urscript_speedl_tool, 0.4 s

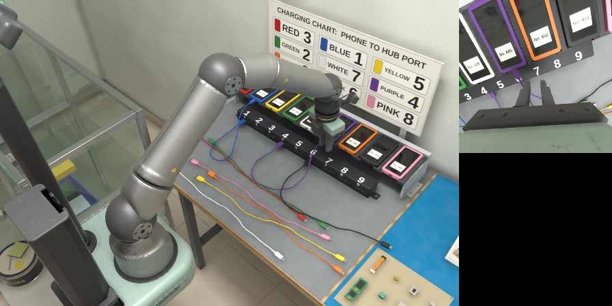R 228 936 947, 7 100 4, 48 0 -88, 20. Base. Camera 1879, -5 71 70, 100 7 0

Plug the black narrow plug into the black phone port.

speedl(in_tool([-0.024, 0.199, 0.009, -0.10, 0.01, 1.07]), a=5)
rq_move(208)
set_base([0.000, 0.000, 0.000])
